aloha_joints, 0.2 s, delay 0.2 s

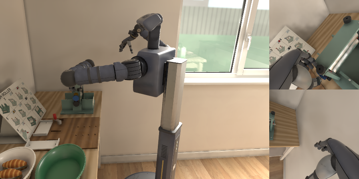R joints 80 73 -42 120 -100 98 -139, 455 -334 417, 0 0 -100, 100 0 0, 96, tips 15 -12 123, 21 106 124, 4 106 125, -13 107 122, -28 104 102. L joints 79 40 -85 112 44 -90 88, 555 156 197, 0 0 -100, -96 -29 0, 30, tips 15 -24 124, 21 -69 125, 4 -69 126, -12 -70 122, -28 -72 110. Torso joints 817. Base. Camera -498 1188 731, 46 -82 -34, -86 -50 4
[1.380, 0.703, -1.484, 1.948, 0.772, -1.565, 1.529, 0.32, 0.015, -0.024, 0.124, 0.021, -0.069, 0.125, 0.004, -0.069, 0.126, -0.012, -0.070, 0.122, -0.028, -0.072, 0.110, 1.392, 1.281, -0.732, 2.098, -1.737, 1.707, -2.429, 1.00, 0.015, -0.012, 0.123, 0.021, 0.106, 0.124, 0.004, 0.106, 0.125, -0.013, 0.107, 0.122, -0.028, 0.104, 0.102, 0.817, 0.000, 0.000, 0.000]

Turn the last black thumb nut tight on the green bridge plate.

[1.379, 0.700, -1.484, 1.956, 0.771, -1.574, 1.536, 0.30, 0.016, -0.024, 0.124, 0.021, -0.069, 0.125, 0.004, -0.069, 0.125, -0.012, -0.069, 0.122, -0.028, -0.072, 0.110, 1.394, 1.278, -0.733, 2.099, -1.739, 1.710, -2.427, 1.00, 0.015, -0.012, 0.123, 0.021, 0.106, 0.124, 0.004, 0.106, 0.125, -0.013, 0.107, 0.122, -0.028, 0.104, 0.102, 0.817, 0.000, 0.000, 0.000]
